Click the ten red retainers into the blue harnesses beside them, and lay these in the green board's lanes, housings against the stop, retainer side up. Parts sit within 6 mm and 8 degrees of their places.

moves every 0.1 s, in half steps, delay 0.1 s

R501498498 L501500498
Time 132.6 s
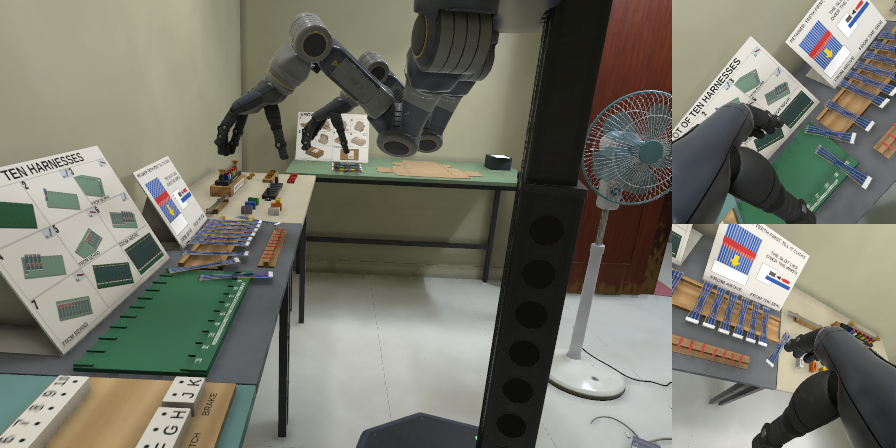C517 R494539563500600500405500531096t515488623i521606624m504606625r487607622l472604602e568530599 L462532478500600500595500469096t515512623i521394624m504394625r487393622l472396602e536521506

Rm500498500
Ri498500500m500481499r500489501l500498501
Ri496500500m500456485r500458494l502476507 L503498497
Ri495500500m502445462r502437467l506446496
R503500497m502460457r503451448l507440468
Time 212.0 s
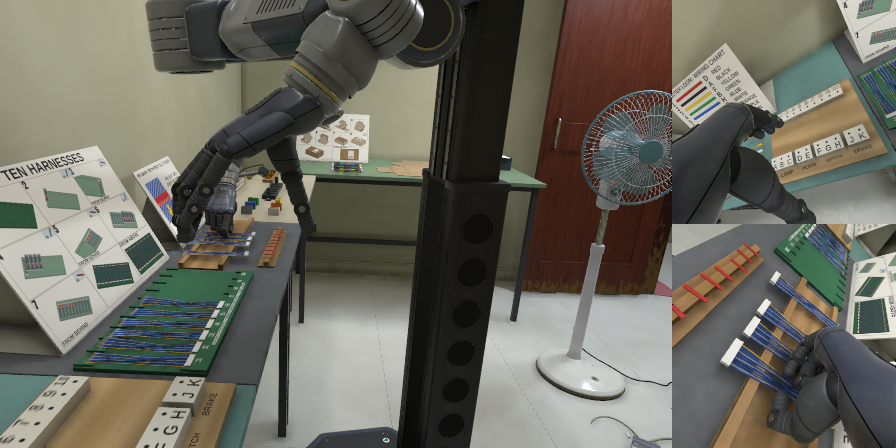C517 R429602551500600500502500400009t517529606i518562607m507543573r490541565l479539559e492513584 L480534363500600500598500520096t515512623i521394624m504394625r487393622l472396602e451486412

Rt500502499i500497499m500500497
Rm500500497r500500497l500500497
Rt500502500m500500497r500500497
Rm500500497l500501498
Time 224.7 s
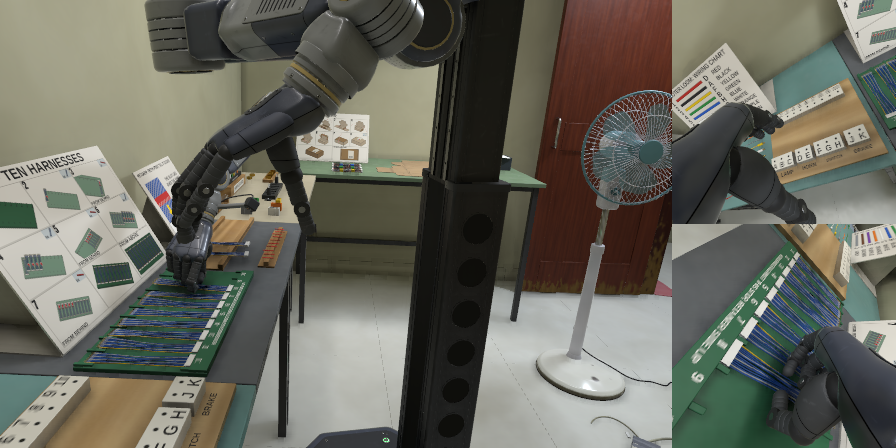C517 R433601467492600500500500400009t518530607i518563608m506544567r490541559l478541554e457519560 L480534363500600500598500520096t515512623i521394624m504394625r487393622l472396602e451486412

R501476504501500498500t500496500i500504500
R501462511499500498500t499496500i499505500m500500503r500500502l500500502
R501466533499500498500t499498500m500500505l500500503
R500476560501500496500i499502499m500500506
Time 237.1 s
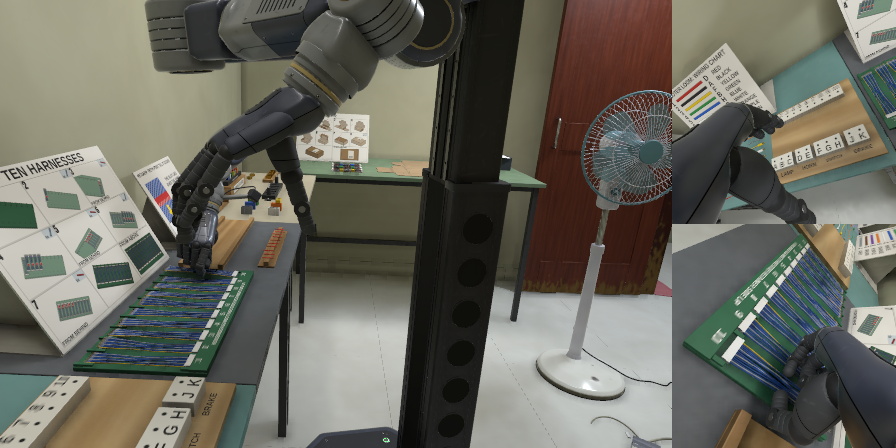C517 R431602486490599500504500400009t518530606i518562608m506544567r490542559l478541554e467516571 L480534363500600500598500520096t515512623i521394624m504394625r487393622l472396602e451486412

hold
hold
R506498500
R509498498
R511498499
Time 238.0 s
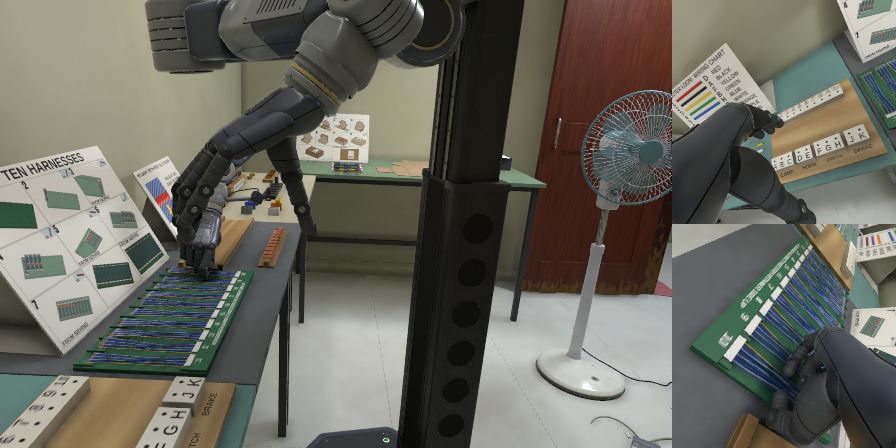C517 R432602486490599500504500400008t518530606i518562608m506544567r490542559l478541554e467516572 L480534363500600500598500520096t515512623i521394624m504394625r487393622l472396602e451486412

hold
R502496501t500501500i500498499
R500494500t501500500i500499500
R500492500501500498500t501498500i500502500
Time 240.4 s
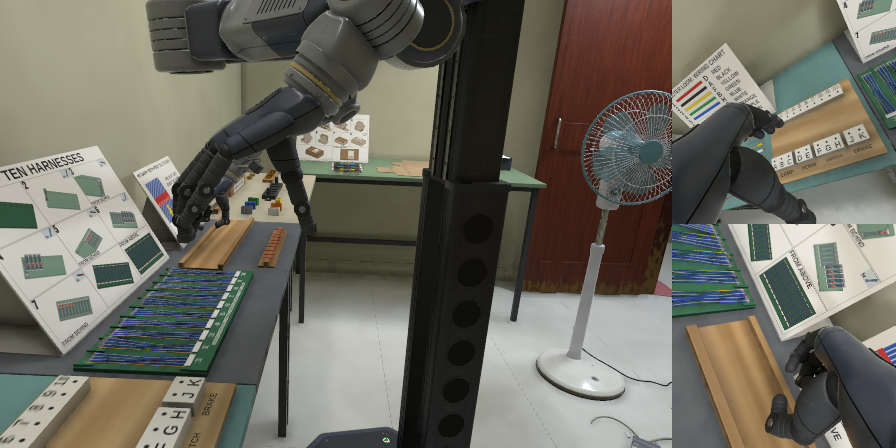C517 R424589528500600501416500446016t517525607i517569608m506544574r490540566l479539559e506513586 L480534363500600500598500520096t515512623i521394624m504394625r487393622l472396602e451486413

R497496526500516500500
R499498512500508500500
hold
R502498499
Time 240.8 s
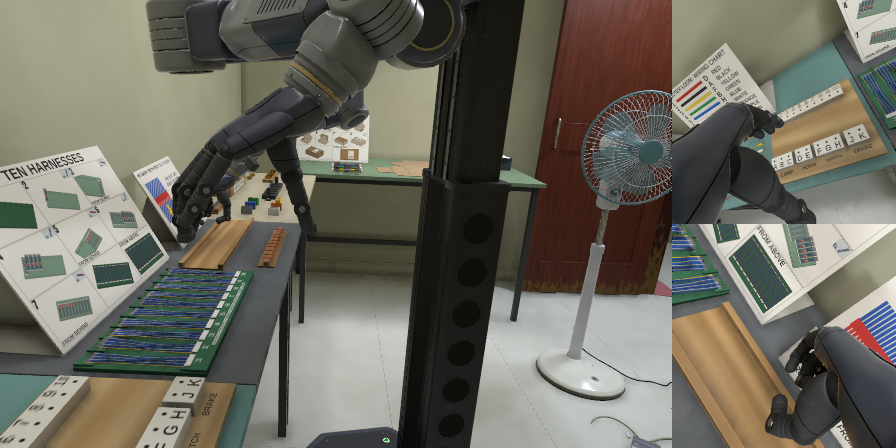C517 R423589533500600500410500456016t517525607i517569608m506544574r490540566l479539559e509514585 L480534363500600500598500520096t515512623i521394624m504394625r487393622l472396602e451486413

R502498499500500500500
hold
B495505503
B487515507
B478525512
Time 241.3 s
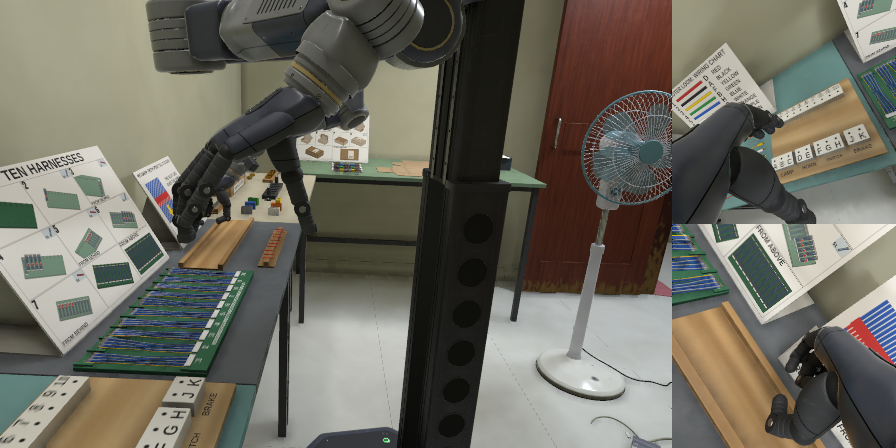C517 R423589532500600500411500455016t517525607i517569608m506544574r490540566l479539559e511514583 L481534362501600500598500520096t515512623i521394624m504394625r487393622l472396602e455486409

B470533517
B464540520
B460544522
B459545523
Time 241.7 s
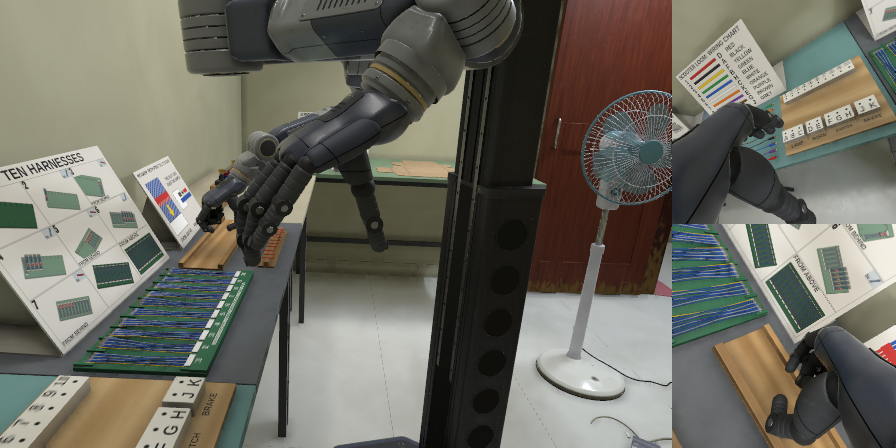C517 R438588513500600500413500451015t517525607i517569608m506544574r490540566l479539559e523515568 L505534346500600500597500525096t515512623i521394624m504394625r487393622l472396602e477487391

B460543522
B464539520
B469533517
B476526514
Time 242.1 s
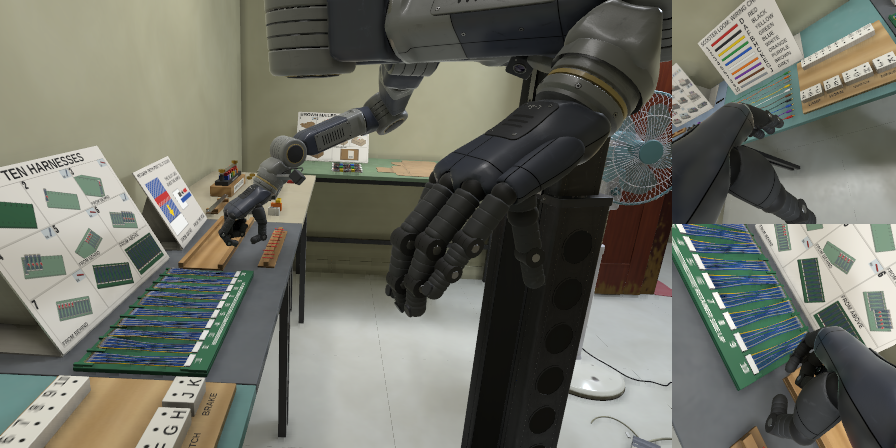C517 R456588492500600501417500445015t517525607i517569608m506544574r490540566l479539559e536514553 L534534330500600500595500532096t515512623i521394624m504394625r487393622l472396602e501486375

B485517509
B494507503
hold
hold
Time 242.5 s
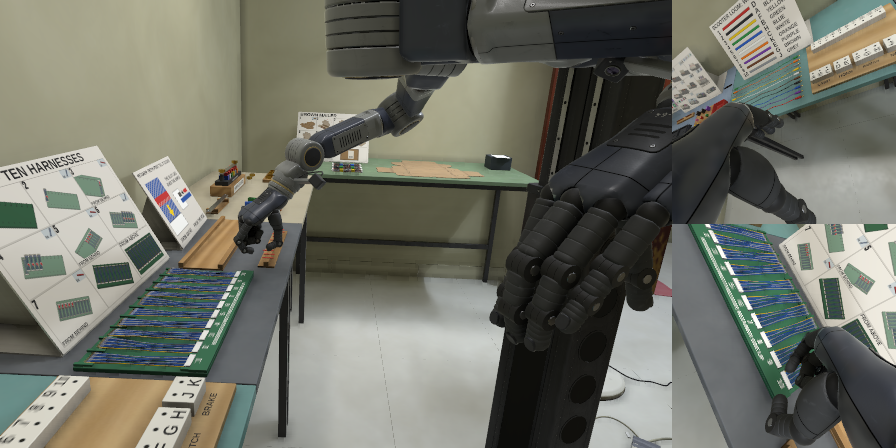C517 R462588485500600501418500443015t517525607i517569608m506544574r490540566l479539559e539514549 L544534325500600500594500534096t515512623i521394624m504394625r487393622l472396602e507486371

hold
hold
hold
hold
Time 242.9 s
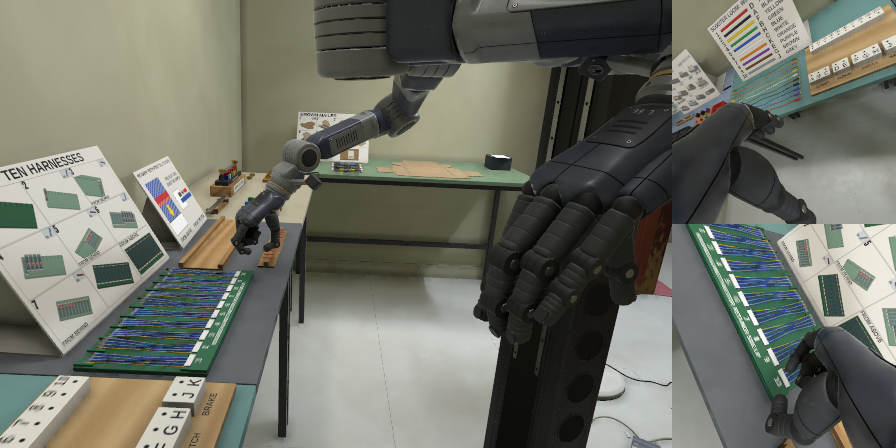C517 R461589486500600500418500443015t517525607i517569608m506544574r490540566l479539559e539514550 L542534326500600500594500533096t515512623i521394624m504394625r487393622l472396602e507486370

hold
hold
hold
R504502509500508500500t500497500i500502500e506502500
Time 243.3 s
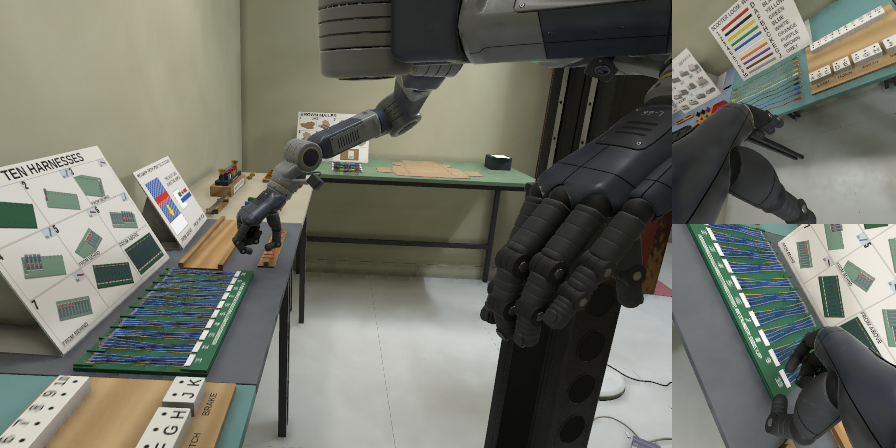C517 R461589486500600500418500443015t517525607i517569608m506544574r490540566l479539559e539514550 L542534325500600500594500533096t515512623i521394624m504394625r487393622l472396602e507486371

R505504520500516500500e517504498
R506508533500524500500t500498500e526508497
R506512541500530500500e530508496
R506514545500534500500e525502499
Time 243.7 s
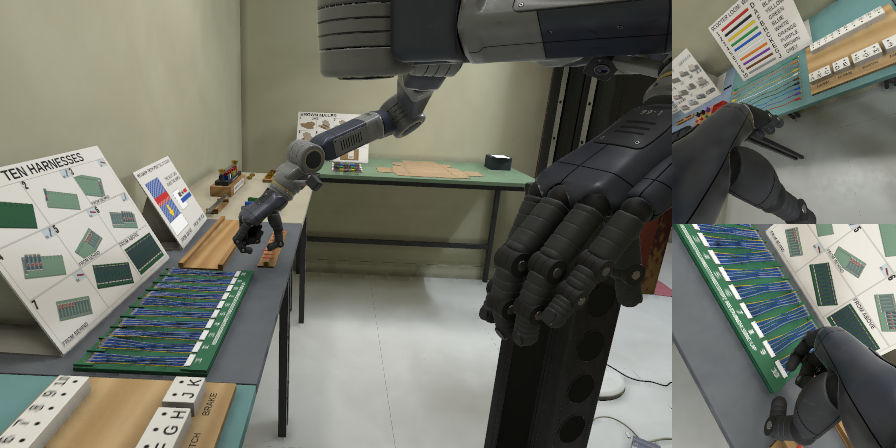C517 R462590491500600500410500455019t517523607i517571608m506544574r490540566l479539559e545516549 L543534325500600500594500533096t515512623i521394624m504394625r487393622l472396602e507486371

R504514547500534500500e512488507
R504514547500534500500e501480511
R504514547501534502500e497476512
R506514545501534502500e498482508
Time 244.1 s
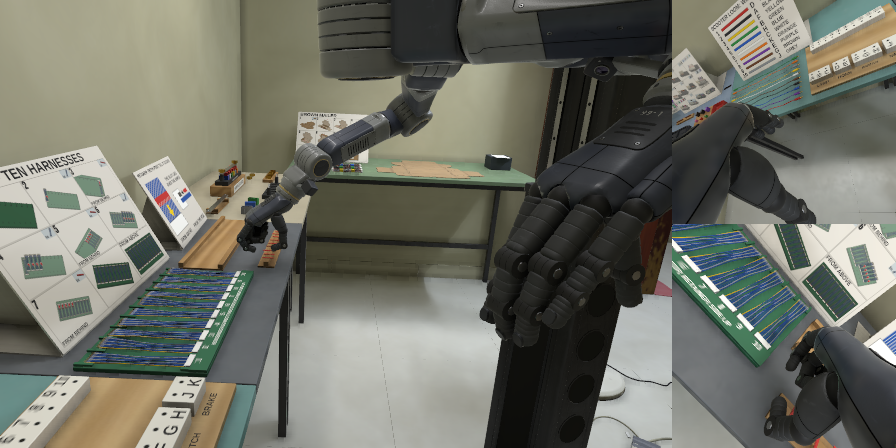C517 R462594502500600500402500480019t517523607i517571608m506544574r490540566l479539559e546512551 L542534325500600500594500533096t515512623i521394624m504394625r487393622l472396602e507486371

R506514541500532500500e498490506
R506514531500524500500e498498501
R505514520500516500500e498502499
R503510511
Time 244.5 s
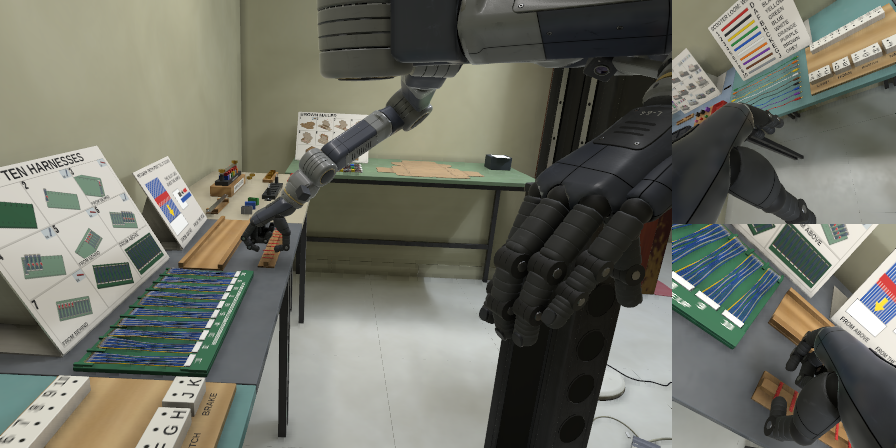C517 R463597510500600500400500500019t517523607i517571608m506544574r490540566l479539559e546511552 L543534325500600500594500533096t515512623i521394624m504394625r487393622l472396602e507487371

R501502502500502500500
hold
hold
R502506499500502500500
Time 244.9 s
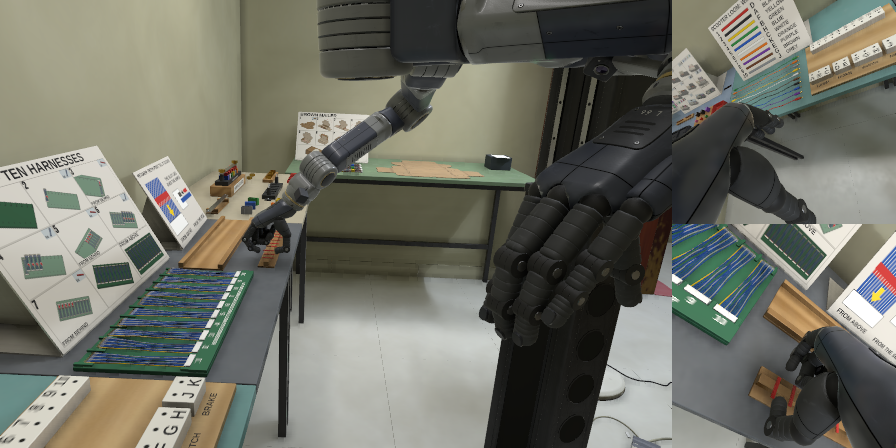C517 R463598511500600500400500503019t517523607i517571608m506544574r490540566l479539559e546511552 L542534325500600500594500533096t515512623i521394624m504394625r487393622l472396602e507487371

R502514499
R502516501500502500500
R502514501500502500500
hold
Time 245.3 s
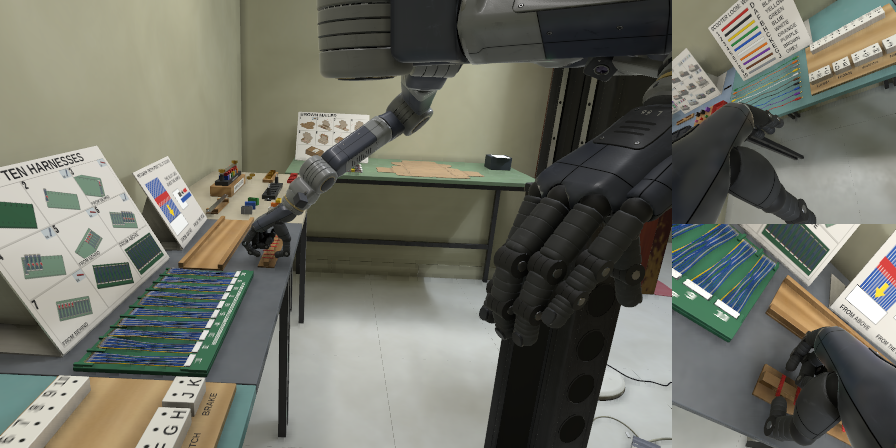C517 R463601511500600500400500504019t517523607i517571608m506544574r490540566l479539559e547514550 L542534325500600500594500533096t515512623i521394624m504394625r487393622l472396602e507487371

hold
hold
Rt500505500i500495500
hold
Ri500495500
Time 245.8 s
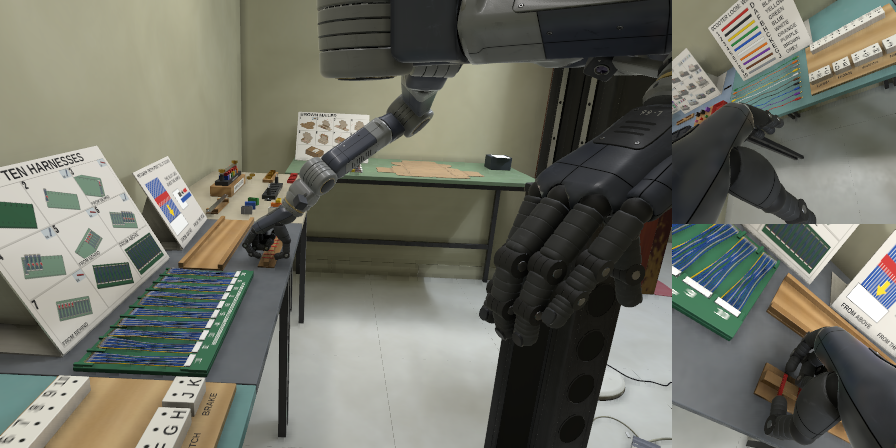C517 R463601511500600500400500504014t517526607i517567608m506544574r490540566l479539559e547514550 L543534325500600500594500533096t515512623i521394624m504394625r487393622l472396602e507487371

Rt500502500i500496500
hold
Rt500497499i500500499m500500499
Rr500500499l500500499
Rt500500499i500499500m500500499
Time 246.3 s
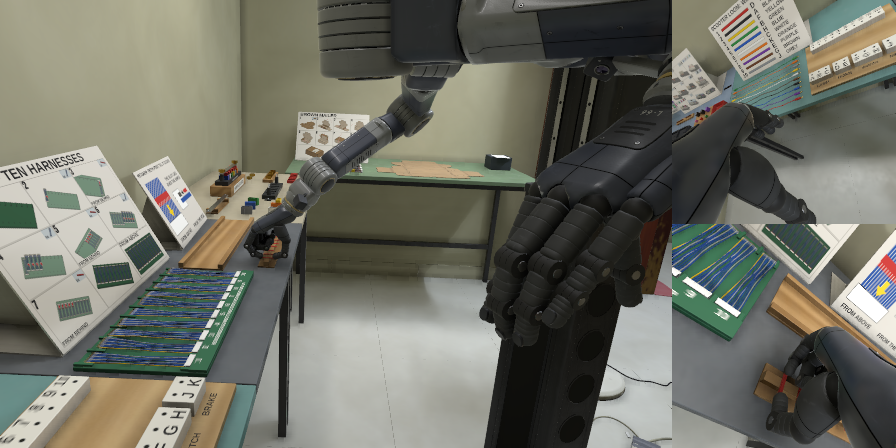C517 R463601511500600500400500504013t517526606i518565607m506544574r490540566l479539559e547514550 L543534325500600500594500533096t515512623i521394624m504394625r487393622l472396602e507487371

Rt500501500i500498500m500500499r500500499
Rt500502501m500500501r500500501l500500501
Rt500500501
Rm500500501r500501500
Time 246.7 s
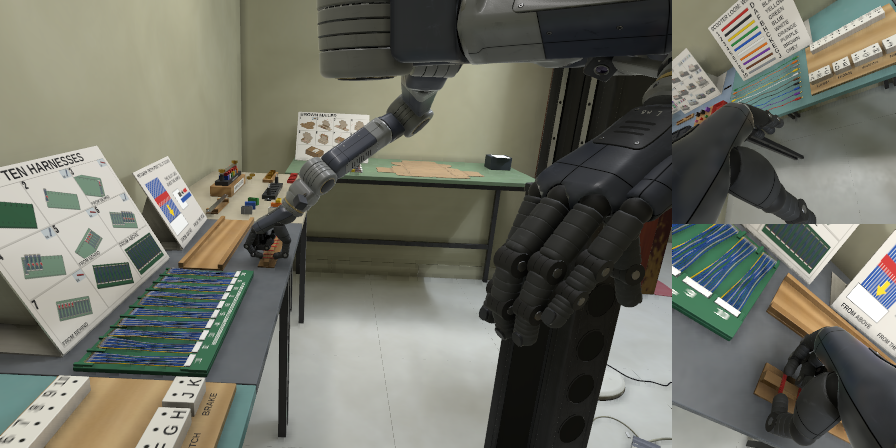C517 R463601511500600500400500504012t517526607i518564608m506543573r490540566l479539559e547514550 L543534325500600500594500533096t515512623i521394624m504394625r487393622l472396602e507487371

Rt500500499m500500499l500500499
Rt500501499r500500498
R502498501
R502496501e493492504
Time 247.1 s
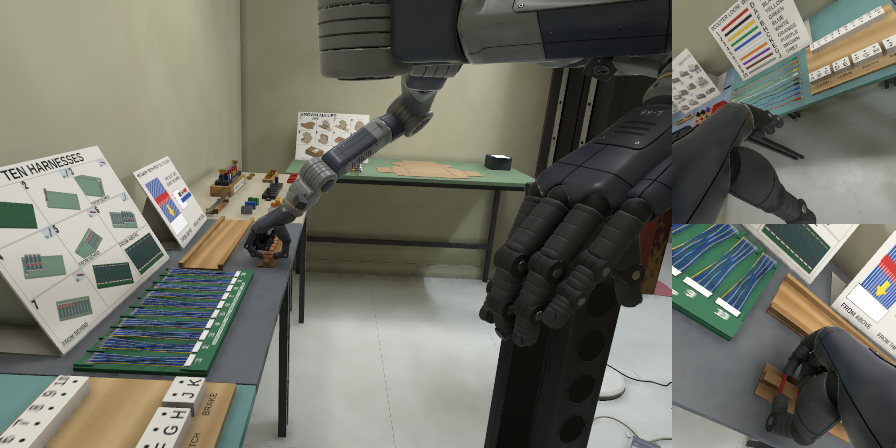C517 R463601511500600500400500504012t517526606i518564608m506543573r490540565l478539559e547514550 L542534325500600500594500533096t515512623i521394624m504394625r487393622l472396602e507487371

R502496499e488488507
R501492496500498500500e483484508
R499484487500496500500m500500499e477476510
R497480474500490500500
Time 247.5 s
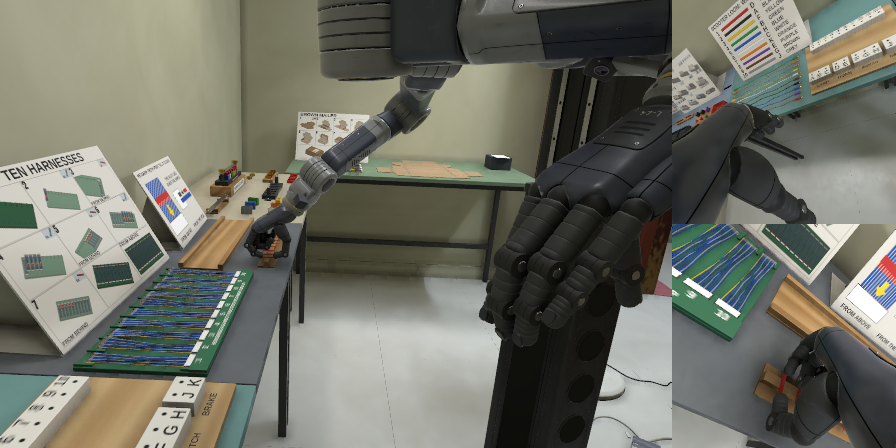C517 R463600510500600500400500504012t517527606i518564608m506543573r490540564l478539558e543510552 L542534325500600500594500533096t515512623i521394624m504394625r487393622l472396602e507487371

R493486450500478500500
R490496431500470500500
R487500418500466500500
R486498413500464500500
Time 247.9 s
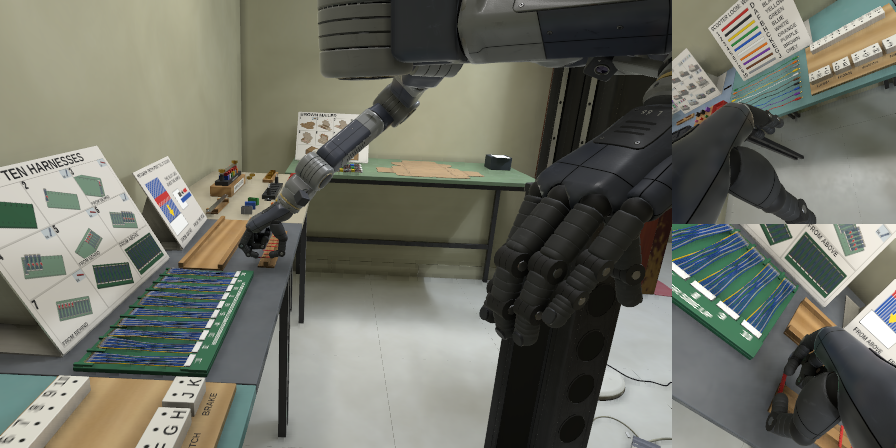C517 R461598498500600500401500486012t517527606i518564608m506543572r490540564l478539558e533509551 L543534325500600500594500533096t515512623i521394624m504394625r487393622l472396602e507487371

R485498411500462500500
R484498413499462502500
R484498413499462502500
R487498411500462500500
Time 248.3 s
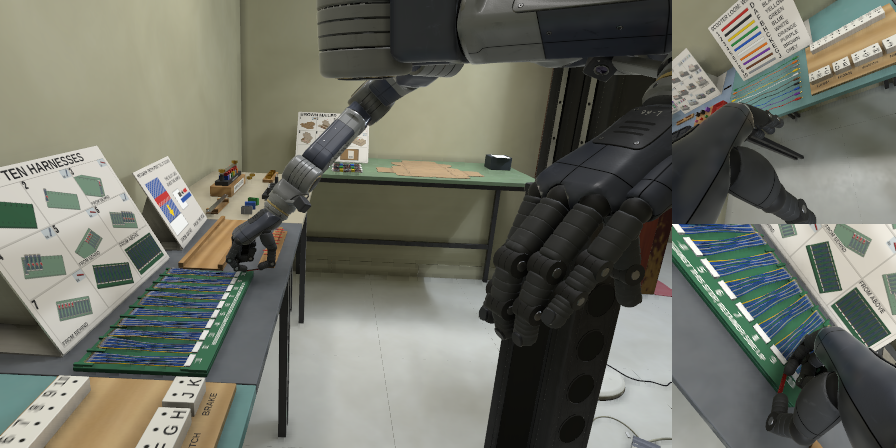C517 R457598479500600500409500458012t517527606i518564608m506543572r490540564l478539558e515507546 L542534325500600500594500533096t515512623i521394624m504394625r487393622l472396602e507487371

R487498411500462500500
R485498411499464502500
R485498411498464501500
R486498413498462499500
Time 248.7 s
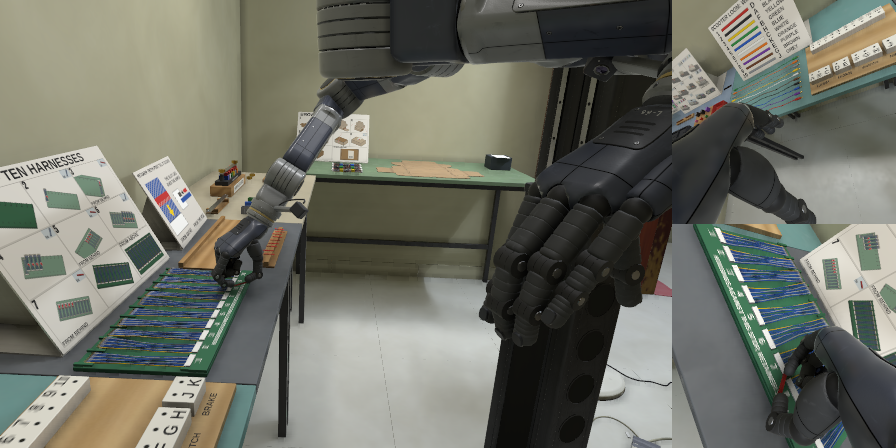C517 R454598459500600500424500434012t517527606i518564608m506543572r490540564l478539558e496502535 L542534325500600500594500533096t515512623i521394624m504394625r487393622l472396602e507487370

R486498413500462500500
R485498411500462500500
R487498411500462500500
R486498420499466502500
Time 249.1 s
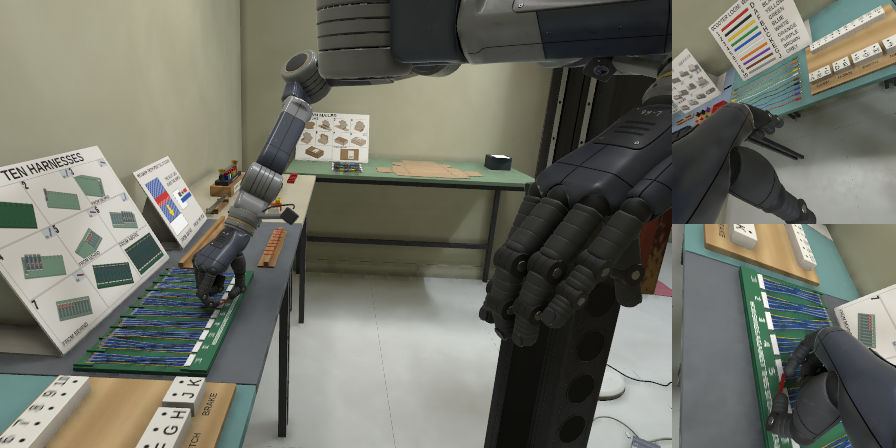C517 R451598440500600500447501415012t517527606i518564608m506543572r490540564l478539558e477490512 L542534325500600500594500534096t515512623i521394624m504394625r487393622l472396602e507487370

R490496437499474502500
R494496455500482500500i500499500
R495498464498484499500e488488443
R495498465498484501500e494504461
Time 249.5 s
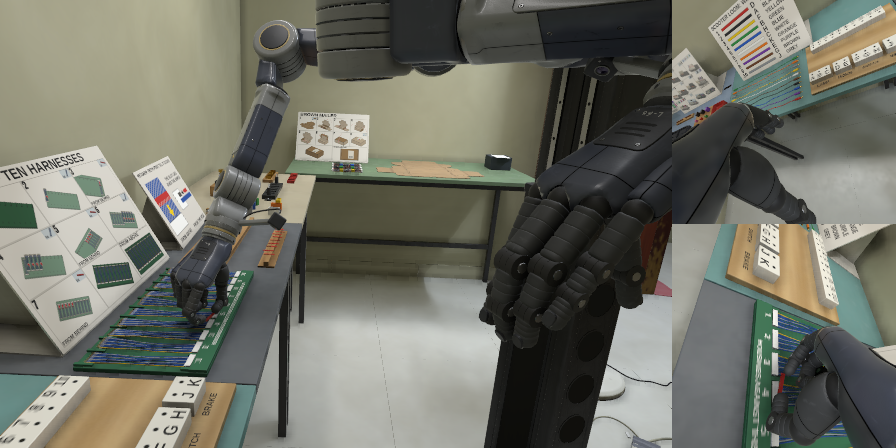C517 R449598426500600500464500407012t517527606i518564608m506543572r490540564l478539558e471484493 L543534325500600500594500533096t515512623i521394624m504394625r487393622l472396602e507486370

R494500453500480500500e495510451
R488500430500472500500e496514431
R486500420500466500500e500520423
R488498422500466500500e504532433
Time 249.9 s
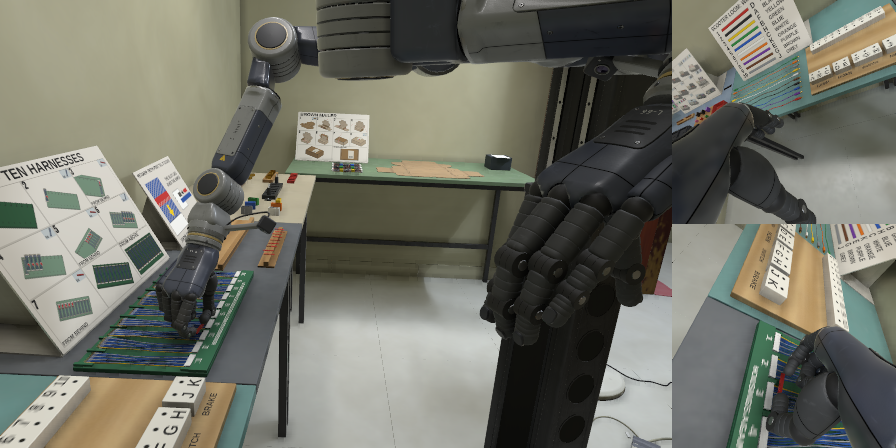C517 R447598414500600500482500402012t517527606i518564608m506543572r490540564l478539558e471486479 L543534325500600500594500534096t515512623i521394624m504394625r487393622l472396602e507487370

R491504442500474500500e507540452
R495516465499484502500e509544473
R500518485e507534488
Re503518497
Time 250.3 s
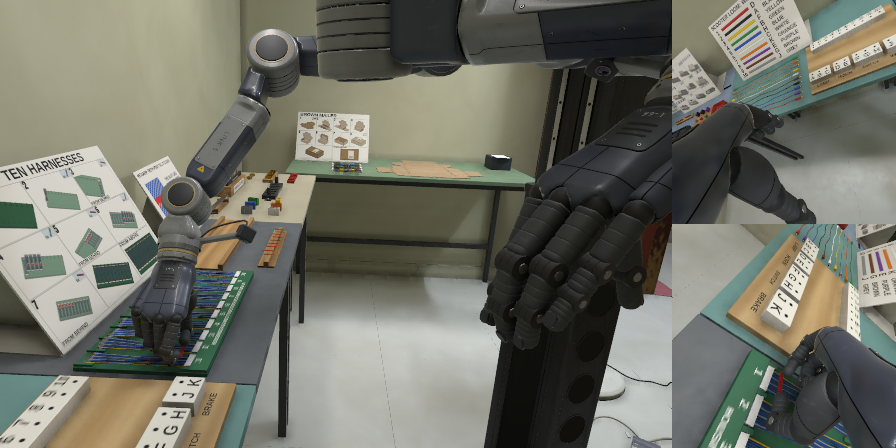C517 R445601402500600500499500400011t517527606i518564608m506543572r490540564l478539558e472494472 L543534325500600500594500533096t515512623i521394624m504394625r487393622l472396602e507487370

R500500500500500500500
hold
R502498501
R503498503500504500500
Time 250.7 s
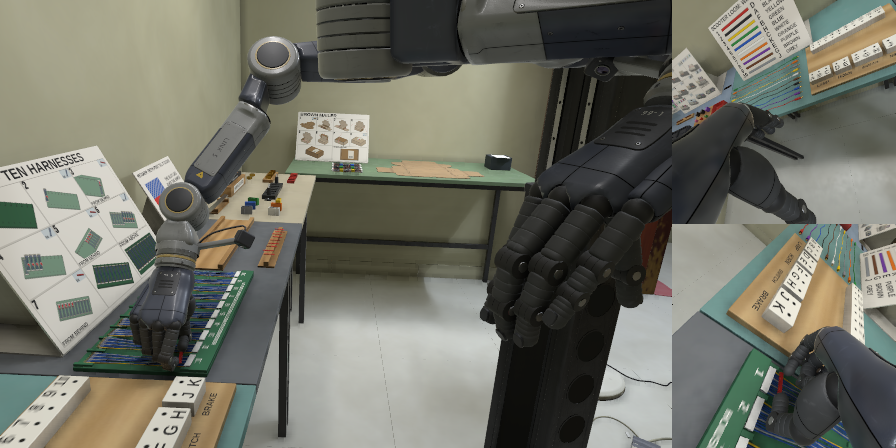C517 R445601402500600500499500400011t517527606i518564608m506543572r490540564l478539558e472494472 L543534325500600500594500534096t515512623i521394624m504394625r487393622l472396602e507487370

R503500503500512500500
R503502503498520499500e499502510
R503502503498526501500
R505502503499526502500
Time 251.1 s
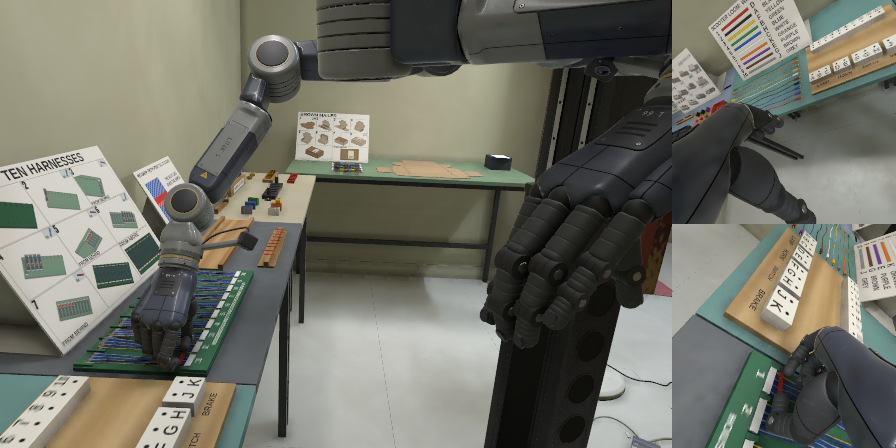C517 R445602402500600500488500401011t517527606i518564608m506543572r490540564l478539558e472494474 L543534325500600500594500533096t515512623i521394624m504394625r487393622l472396602e507487370

R503500503500522500500
R503500503500514500500
Rt501503501m500500502r500500502l501500501
Rt500501500r500500501
